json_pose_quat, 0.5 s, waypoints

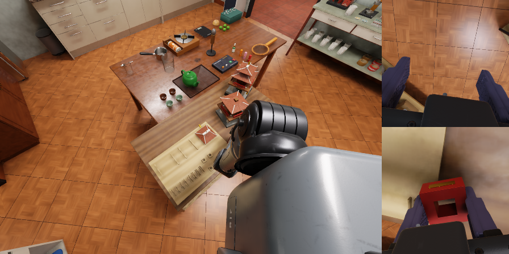R -33 -555 840, 10 12 -99, -33 -93 -14, 51. L 321 480 1068, 0 0 -100, 0 -100 0, 94. Base. Head -80 60. Camera 172 -65 1812, 9 -49 -87, -98 -18 0
{"right": {"position": [-0.033, -0.555, 0.840], "rotation": [0.066, -0.982, 0.173, -0.042], "gripper": 0.051}, "left": {"position": [0.321, 0.480, 1.068], "rotation": [0.000, -1.000, 0.000, 0.000], "gripper": 0.094}, "base": [0.000, 0.000, 0.000], "head": [-1.390, 1.049]}

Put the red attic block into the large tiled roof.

{"right": {"position": [-0.028, -0.620, 1.007], "rotation": [-0.004, -0.960, 0.278, -0.028], "gripper": 0.041}, "head": [-1.388, 1.050]}
